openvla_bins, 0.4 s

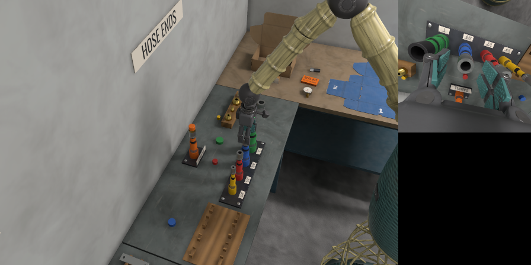R 207 9 1627, 4 70 72, -38 67 -63, 66. Base. Camera 1388, -4 -69 -72

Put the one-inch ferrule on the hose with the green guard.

144 70 149 128 128 128 152 128 128 128
